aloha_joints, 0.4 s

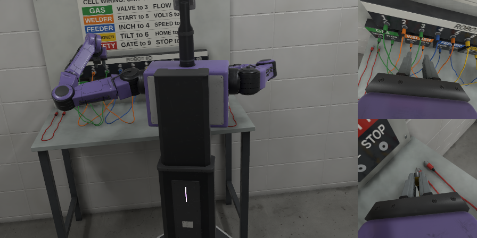R joints 84 24 82 100 2 111 70, 580 -84 874, 65 -29 -71, -42 -91 -1, 15. L joints 108 119 105 131 57 93 -3, 389 503 1107, 69 16 -71, 23 -97 0, 30. Torso joints 701. Base. Camera -1446 -211 1628, 90 16 -41, 15 -99 -6
[1.894, 2.079, 1.825, 2.287, 0.989, 1.631, -0.058, 0.32, 1.461, 0.422, 1.424, 1.752, 0.039, 1.936, 1.215, 0.16, 0.701, 0.000, 0.000, 0.000]

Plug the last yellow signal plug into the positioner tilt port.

[1.894, 2.079, 1.825, 2.288, 0.988, 1.631, -0.058, 0.32, 1.619, 0.483, 1.472, 1.907, 0.106, 2.111, 1.120, 0.00, 0.701, 0.000, 0.000, 0.000]
